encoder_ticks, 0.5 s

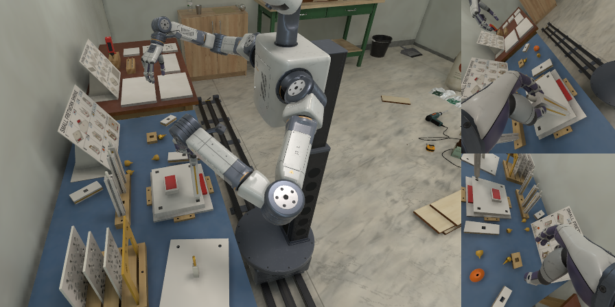R joints 41 71 -19 101 97 -83 -28, 500 -380 328, 0 0 -100, 65 76 0, 70, tips 16 4 125, 24 90 126, 6 89 125, -10 40 66, -22 39 60. L joints 49 54 -44 119 96 -79 -35, 421 155 245, -1 -1 -100, 0 100 -1, 20, tips 14 -31 123, 23 -66 125, 6 -66 125, -10 -43 56, -22 -42 51. Torso joints 766. Base. Camera 476 942 895, -18 -76 -63, -97 24 -1
2519,2850,1829,3196,3156,1101,1728,70,16,4,125,24,90,126,6,89,125,-10,40,66,-22,39,60,2601,2658,1547,3400,3143,1144,1645,20,14,-31,123,23,-66,125,6,-66,125,-10,-43,56,-22,-42,51,766,0,0,2048

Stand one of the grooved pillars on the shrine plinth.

2518,2851,1829,3196,3157,1101,1728,70,16,4,125,24,89,126,6,89,125,-10,40,65,-21,39,60,2584,2659,1539,3397,3130,1159,1632,5,17,-60,111,21,-50,120,5,-52,119,-10,-43,56,-22,-42,51,766,0,0,2048
